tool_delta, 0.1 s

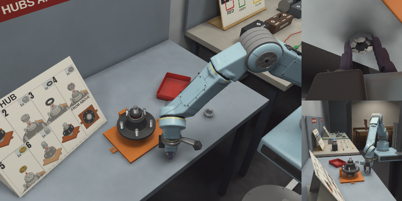R 71 875 632, 1 100 -1, 4 0 100, 35. Base. Camera 1755, 0 69 72, 100 0 0

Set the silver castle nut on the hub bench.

R500499505500500500465 B500500500
